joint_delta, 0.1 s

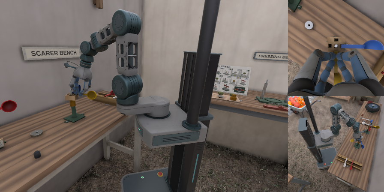R joints -6 59 -7 126 -19 46 105, 486 -190 173, 31 -4 -95, -76 -61 -22, 12, tips 0 -14 156, 14 0 155, 0 17 157, -18 0 157. Torso joints 573. Base. Camera 311 680 444, -24 -91 -33, -97 24 4

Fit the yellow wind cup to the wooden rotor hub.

R537490519484455518413488t500512494i483500490m500478487r521500488 B500500500
